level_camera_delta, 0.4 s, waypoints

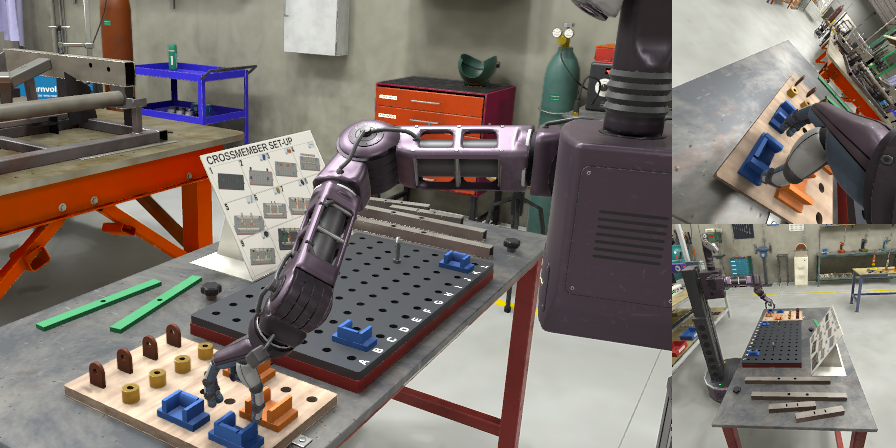R -119 534 847, 0 100 0, -84 0 54, 58, tips 12 4 105, 20 75 105, 6 75 105, -8 34 56, -18 33 50. Base. Camera 588, 1 31 95, 100 -3 0

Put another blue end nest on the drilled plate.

R500527497500500500494t500505500i500495500m500495500r500500500l500500499 B500500500
